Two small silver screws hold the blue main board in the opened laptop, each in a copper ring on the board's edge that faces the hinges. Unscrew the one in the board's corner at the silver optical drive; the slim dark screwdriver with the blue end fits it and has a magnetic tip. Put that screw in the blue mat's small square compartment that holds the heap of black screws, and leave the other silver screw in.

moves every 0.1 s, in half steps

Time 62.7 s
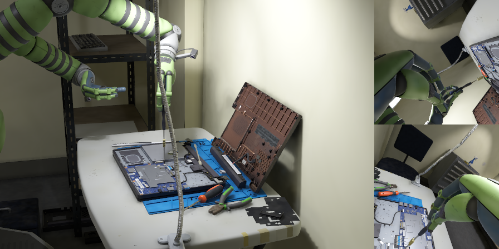C518 R483598599493595469493468405002t515533647i523549642m505550641e413520591 L444595637592500460540500592027t515480647i523438644m506438643e354544621

hold
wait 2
R497502499
R497496499e497498508
R497492499e493494513
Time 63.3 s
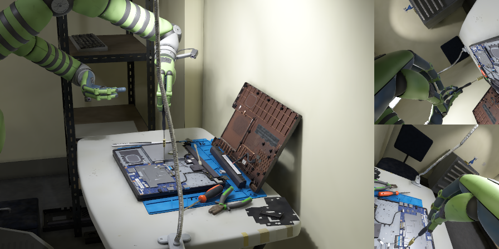C518 R483598599493595469493469405002t515533647i523549642m505550641e413520592 L444595637592500460540500592027t515480647i523438644m506438643e354544621

R496488500e492490515
R496486502e492492511
R496486502
hold
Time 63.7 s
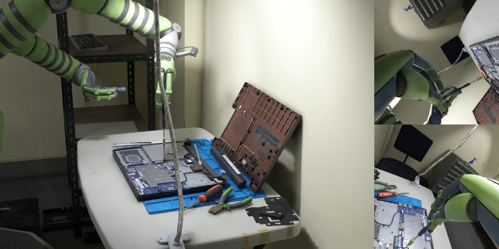C518 R483596599493595469493469405002t515532647i523549642m505550641e411518594 L444595637592500460540500592027t515480647i523438644m506438643e354544621

hold
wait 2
R496502502502500499500
R496504502
R496508500
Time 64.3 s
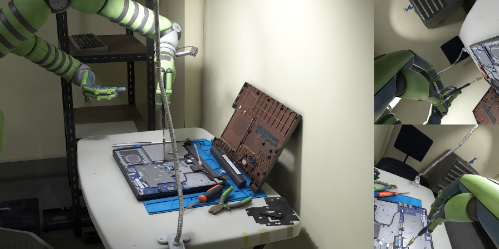C518 R482596599493595470493469405002t515532647i523549642m505550641e411518594 L444595637592500460540500592027t515480647i523438644m506438643e354544621

R496508500
R496508502
R498508501
R498508501
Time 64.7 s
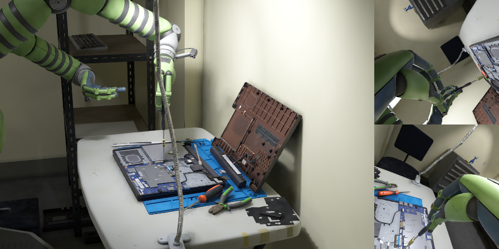C518 R482598599493595470493469405002t515533647i523549642m505550641e411518594 L444595637592500460540500592027t515480647i523438644m506438643e354544621

R498510501501498502500
R496510502501484502500
R495510503501468502500
R492510502500456500500
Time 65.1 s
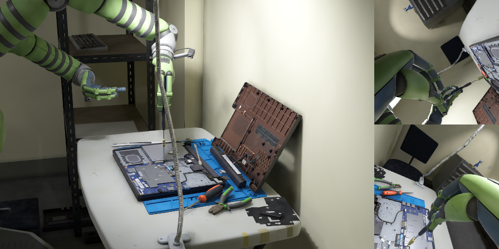C518 R482598599494595470499470405002t515533647i523549642m505550641e410517593 L444595637592500460540500592027t515480647i523438644m506438643e354544621

R491510500500450500500
R491510500500448500500
R491508500500448500500
R491508500500448500500
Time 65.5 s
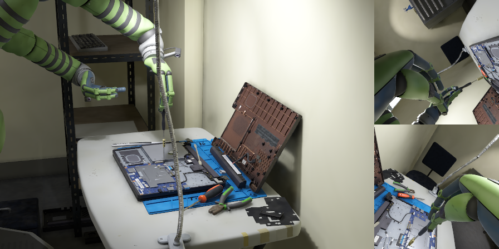C518 R482598599503595469525469408002t516533647i523549642m505550641e404510589 L444595637592500460540500592027t515480647i523438644m506438643e354544621

R491508500501448502500
R491508500501448502500
R493508499501448502500
R492508497500448500500
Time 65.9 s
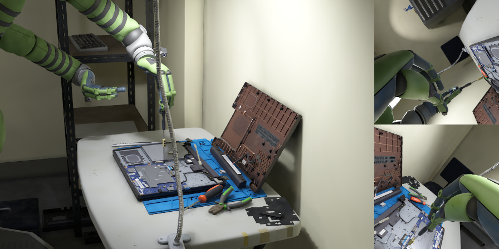C518 R482598599511595471550469419002t516533647i523549642m505549641e398504583 L444595637592500460540500592027t515480647i523438644m506438643e354544621

R492508497500448500500
R490508498502448499500
R492508497501446502500e464476449
R492510497501446502500
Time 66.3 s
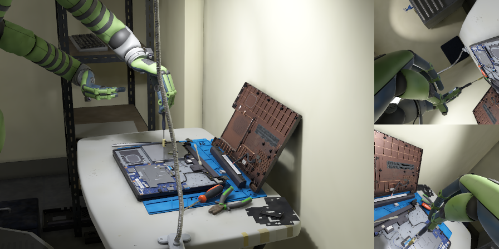C518 R481598599520595476573469439002t516533647i523549642m505549641e392499576 L444595637592500460540500592027t515480647i523438644m506438643e354544621

R493510495501448502500
R491510496500448500500
R491508496500448500500
R491508496500448500500
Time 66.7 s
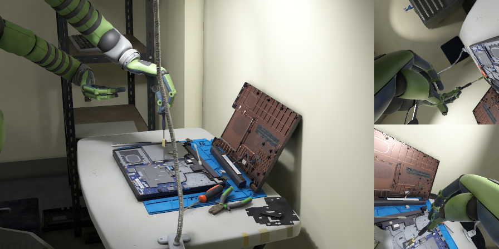C518 R481598599526595482587469461002t516533647i523549642m505549641e385496569 L444595637592500460540500592027t515480647i523438644m506438643e354544621

R493510495501448502500
R493508495501446502500
R495508496501446502500
R495508496501446502500
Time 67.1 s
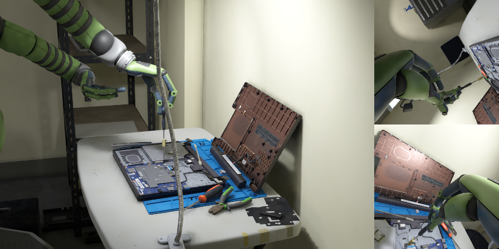C518 R481598598530595490594469488002t516533647i523549642m505549641e379494563 L444595637592500460540500592027t515480647i523438644m506438643e354544621

R495508496501448502500
R495508494501448502500
R495508494500448500500
R495508496500448500500
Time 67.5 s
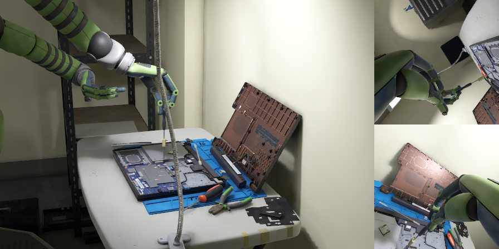C518 R481598598531595499594469514002t516533647i523549642m505549641e375493558 L444595637592500460540500592027t515480647i523438644m506438643e354544621

R495510496501448502500
R494510497501456502500
R493510495501464502500
R494510497501470502500
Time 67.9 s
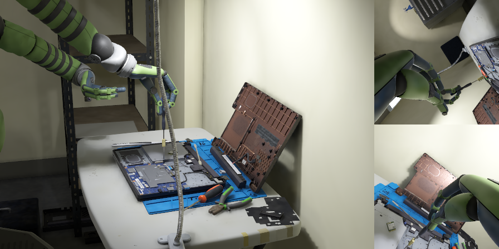C518 R481598598531595506588469536002t516533647i523549642m505549641e374495551 L444595637592500460540500592027t515480647i523438644m506438643e354544621

R498510496501472502500
R498510496501468502500
R498510496501462502500
R499508494501456502500
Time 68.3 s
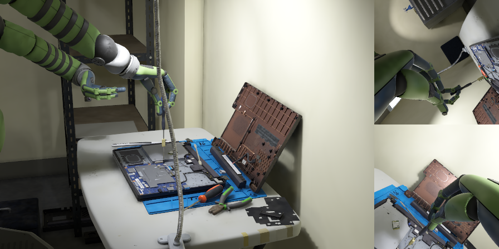C518 R481598598529595511582470549002t516533647i523550642m505549641e375501540 L444595637592500460540500592027t515480647i523438644m506438643e354544621

R501508493500452500500
R501508493500450500500e520558438
R500510496500448500500e524550456
R500510496501448502500e529540474
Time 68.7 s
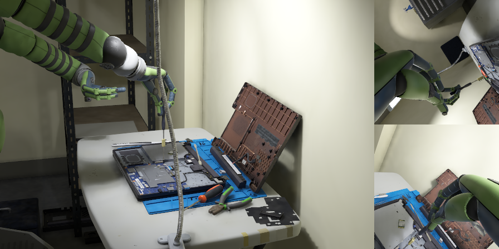C518 R481598597525595518564470571001t516533647i523550642m505549641e377509530 L444595637592500460540500592027t515480647i523438644m506438643e354544621

R500510496501448502500e535532489
R500508496501458502500e532524497
R499508498500472500500e522516500
Re513512500
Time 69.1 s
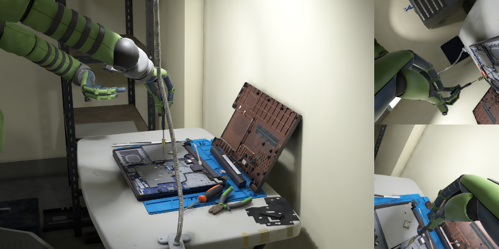C518 R481598597520595523548470582001t516533647i523550642m505549641e381512529 L444595637592500460540500592027t515480647i523438644m506438643e354544621

hold
hold
hold
R497504499
R498500501e503496505
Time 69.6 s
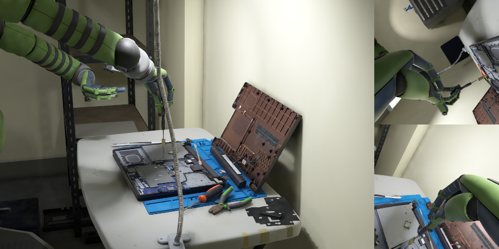C518 R481598597520595524547470583002t516533647i523550642m505549641e381513529 L444595637592500460540500592027t515480647i523438644m506438643e354544621

R498496501e501490511
R498490501500506500500e496480518
R497486506502536499500e475456534
R494486510502570499500
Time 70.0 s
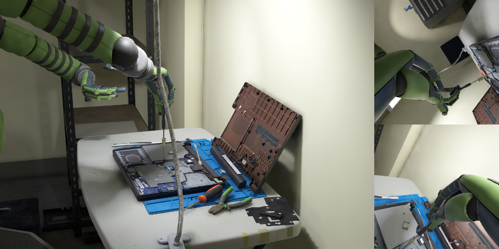C518 R481597597522595523554469578002t516533647i523550642m505549641e380510532 L445595637592500460540500592027t515480647i523438644m506438643e354544621

R491490509500594500500
R490496507498604501500e467462531
R492500506498608501500e488472538
R494496510497610499500
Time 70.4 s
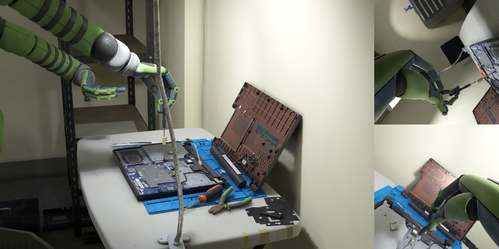C518 R481597598529595508588470537002t516533647i523550642m505549641e374502537 L444595637592500460540500592027t515480647i523438644m506438643e354544621

R495494512499612498500
R497494511497612499500
R498498510497614499500
R498498510498616501500
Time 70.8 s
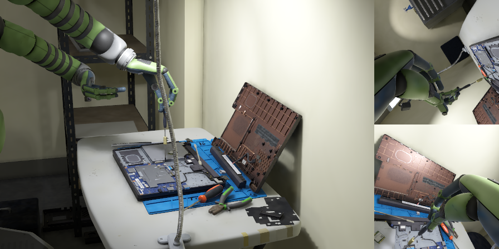C518 R482596598529595490593470480002t516533647i523550642m505549641e383503545 L444595637592500460540500592027t515480647i523438644m506438643e354544621

R499498512498620501500
R502496512496622502500
R502498512496622502500e623578603
R504498512496622502500e606568621
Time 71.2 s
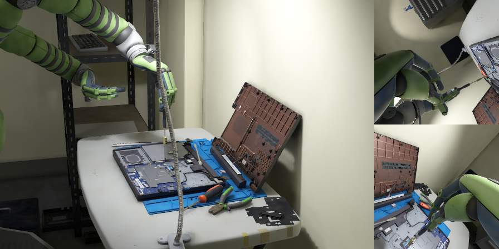C518 R482596598515596475561471426002t516533647i523550642m505549641e401512558 L444595637592500460540500592027t515480647i523438644m506438643e354544621

R505500509496622502500e583556637
R508498507496624500500e563546652
R508494507496612500500e549542641
R505492506497578499500e532532601
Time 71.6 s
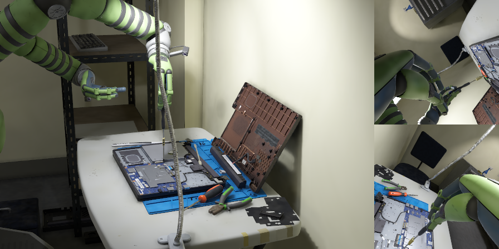C518 R482597598497595470511471405002t516533647i523550642m505549641e413520579 L444595638592500460540500592027t515480647i523438644m506438643e354544621

hold
hold
hold
hold
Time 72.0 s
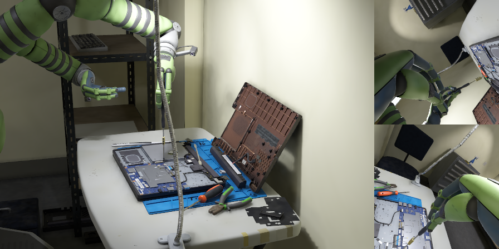C518 R482596599492595471494470405002t516533647i523550642m505549641e415522585 L444595637592500460540500592027t515480647i523438644m506438643e354544621

R498502501500500500500
R499506498e500500509
R499508498
R500508500
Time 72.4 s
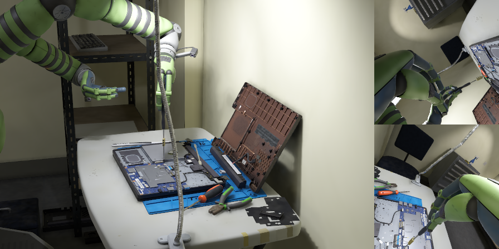C518 R482597599492595471494470405002t516533647i523550642m505549641e415522586 L444595637592500460540500592027t515480647i523438644m506438643e354544621

R498508501
R498508501
R498508501
R498510501500498500500
R496510500501484502500
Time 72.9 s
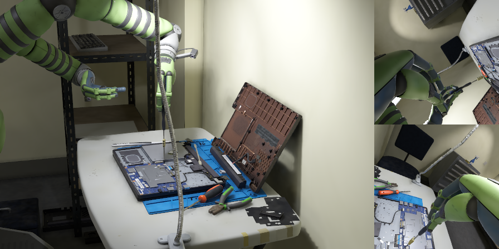C518 R483598599492595471494470405002t516533647i523550642m505549641e415522587 L444595637592500460540500592027t515480647i523438644m506438643e354544621

R494510501501470502500
R494510501501456502500
R491510500500450500500
R491510500500448500500
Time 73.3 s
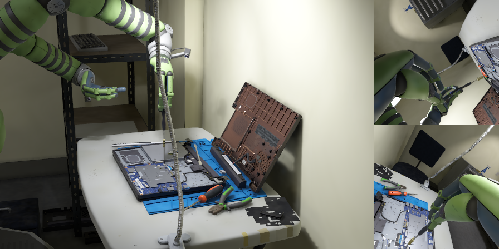C518 R482598599498595470512470405001t516533647i523550642m505549641e411518584 L444595637592500460540500592027t515480647i523438644m506438643e354544621

R491510500500448500500
R491510500501448502500
R491510500501448502500e467468459
R491508500501448502500e465470455
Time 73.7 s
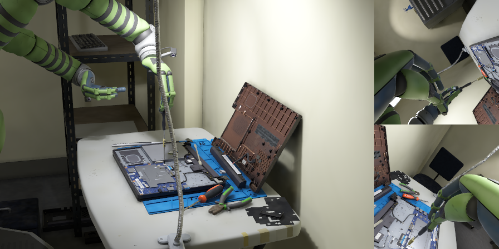C518 R482598599506595470538470412001t516533647i523550642m505549641e405511578 L444595637592500460540500592027t515480647i523438644m506438643e354544621

R491510500501448502500
R493510499501448502500
R492510497500446500500
R492510497500446500500
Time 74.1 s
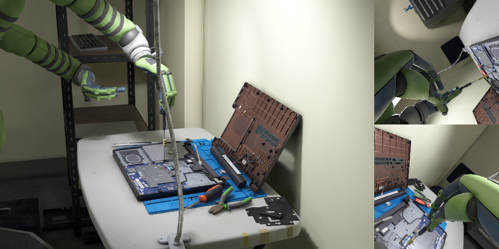C518 R482598599514595473561470426001t516533647i523550642m505549641e399506572 L444595637592500460540500592027t515480647i523438644m506438643e354544621

R490510498501446502500
R492510497501448502500
R491508496501448502500
R491510496501448502500
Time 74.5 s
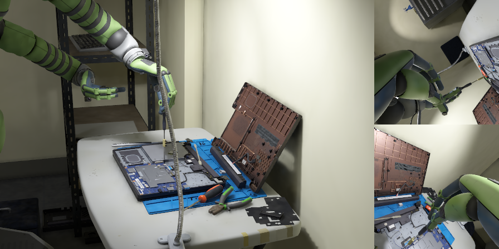C518 R482598599520595477577470444001t516533647i523550642m505549641e392501566 L444595637592500460540500592027t515480647i523438644m506438643e354544621

R491510496501448502500
R494510497501448502500
R494510497500448500500
R493510495500446500500
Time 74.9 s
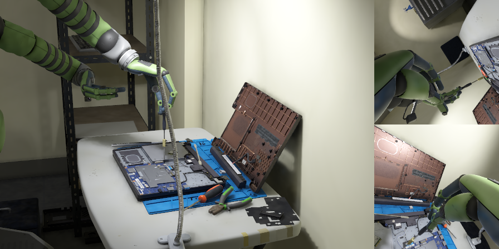C518 R481598598526595485591470471002t516533647i523550642m505549641e384498560 L444595637592500460540500592027t515480647i523438644m506438643e354544621

R493510495501446502500
R493510495501446502500
R495508496501448502500
R495510496501448502500
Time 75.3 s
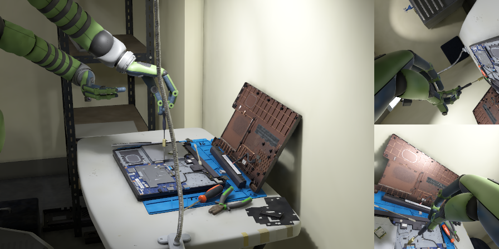C518 R481598598530595493595470498002t516533647i523550642m505549641e378496555 L444595637592500460540500592027t515480647i523438644m506438643e354544621

R495508496501448502500
R495508494501448502500
R495510494501448502500
R495510496500448500500
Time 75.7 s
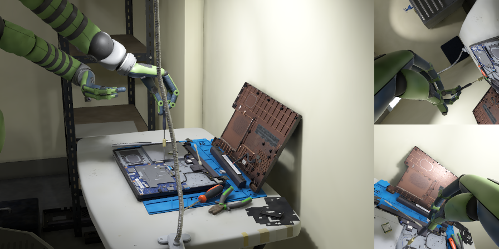C518 R481598598530595502592470524001t516533647i523550642m505549641e375496551 L444595637592500460540500592027t515480647i523438644m506438643e354544621

R495510496500448500500
R495510496499448503500
R496510493499450503500
R498510492501450502500
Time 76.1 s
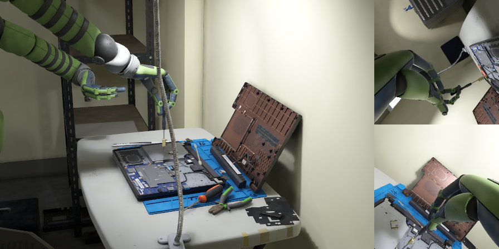C518 R481598598529595509582471549001t516533647i524550642m505549641e375500541 L444595637592500460540500592027t515480647i523438644m506438643e354544621

R498510492501450502500
R501510493501448502500e522558434
R499510494500448500500e527548457
R500510496500446500500e532538474
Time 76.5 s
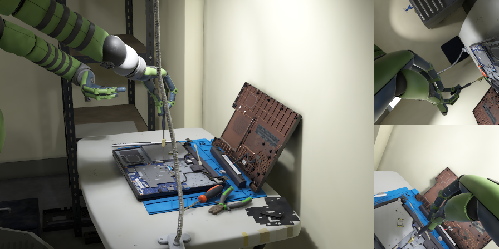C518 R481598597525595517566471570001t516533647i524550642m505549640e377509531 L444595637592500460540500592027t515480647i523438644m506438643e354544621

R500510496502448499500e535530489
R501510497501460502500
R499508498501476502500
hold
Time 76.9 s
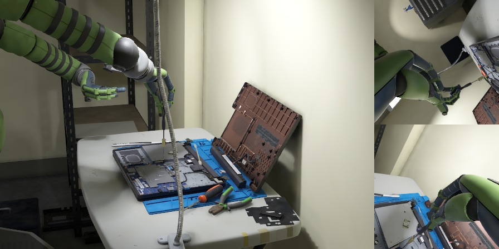C518 R481598597521595522549470582001t516534647i524550642m505549640e381511530 L444595637592500460540500592027t515480647i523438644m506438643e354544621

hold
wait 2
R498504501
R498500501
R496494502e499492512
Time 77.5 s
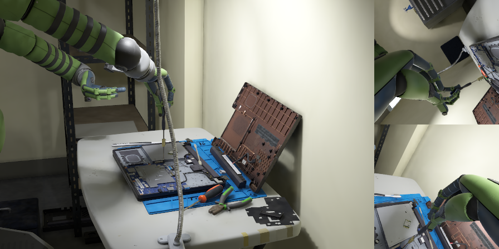C518 R481598596519595523547471583001t516534647i524550642m505549640e382512530 L444595637592500460540500592027t515480647i523438644m506438643e354544621

R497490504500506500500e494482519
R495486507500534500500e474456536
R494486510499570498500e457442543
R492490511499596498500
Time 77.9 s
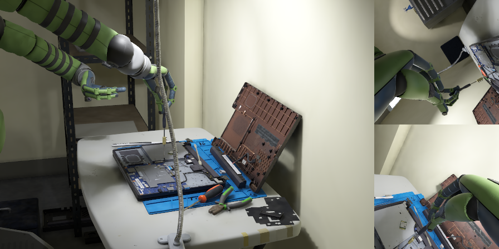C518 R482596598524595519563470571001t516533647i524550642m505549641e378506535 L444595637592500460540500592027t515480647i523438644m506438643e354544621

R490496507498608501500e465456541
R492498506498612501500e488468547
R493498508498612501500e512480550
R495496512499612498500
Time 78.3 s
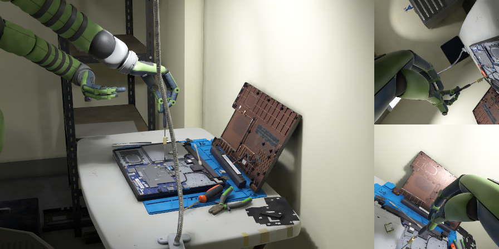C518 R482596598529596502593471523001t516533647i524550642m505549641e375500542 L444595637592500460540500592027t515480647i523438644m506438643e354544621

R497496511499612498500
R497498511497614499500
R499496512497616499500
R499498512496620502500
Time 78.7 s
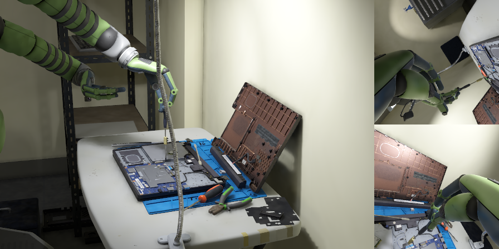C518 R482596598525596485588471464001t516533647i524550642m505549641e387504549 L444595637592500460540500592027t515480647i523438644m506438643e354544621

R502498512496622502500
R504498512496622502500
R506498511496622502500
R506498508496624502500e588564630
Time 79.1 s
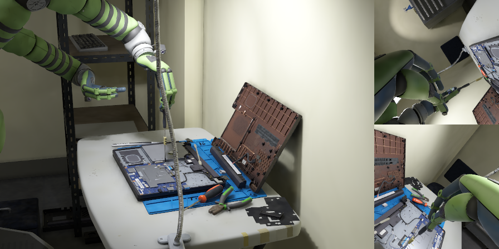C518 R482596598512596474554472421001t516533647i524550642m505549641e405514564 L444595637592500460540500592027t515480647i523438644m506438643e354544621

R505500506496624502500e569554645
R506496508496610500500e549544637
R504494507497574499500e529532595
hold
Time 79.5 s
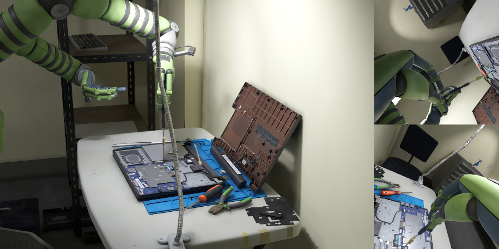C518 R482596599492595471496471404001t516533647i524550642m505549641e414521584 L444595638592500460540500592027t515480647i523438644m506438643e354544621

hold
R499496503
hold
hold
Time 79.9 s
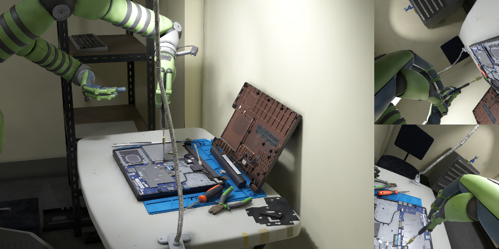C518 R482596599491595471494471405001t516533647i524550642m505549641e414522586 L444595637592500460540500592027t515480647i523438644m506438643e354544621

R500502500
R499506498502500499500e500500504
R499508498e500500504
R498508501
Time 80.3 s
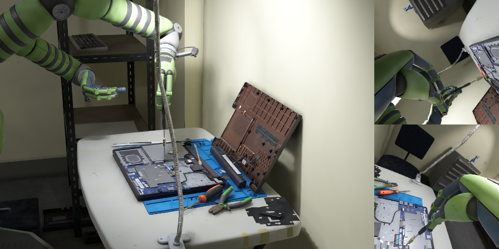C518 R483597599492596472494471404001t516533647i524550642m505549641e414522586 L444595637592500460540500592027t515480647i523438644m506438643e354544621

R496508502
R496508502
R496508502
R498508501500498500500
